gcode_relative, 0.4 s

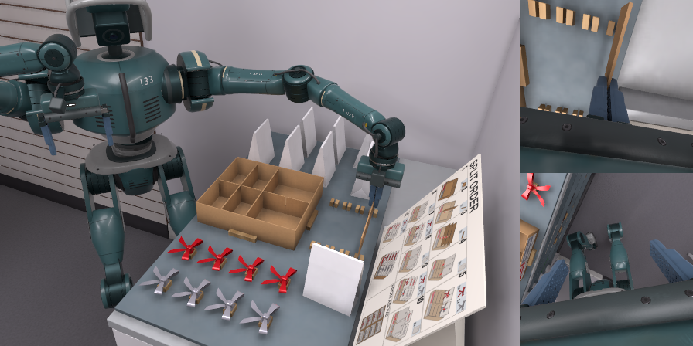R 330 -123 307, 0 0 -100, 0 -100 0, 110. L 537 558 104, 0 0 -100, 71 71 0, 2. Base. Camera 1239 -61 778, -77 32 -55, 37 93 1

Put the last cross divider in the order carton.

T2 G91 G1 X-8.5 Y-17.5 Z45.8 A0.1 B-0.2 C-14.3 S0.0
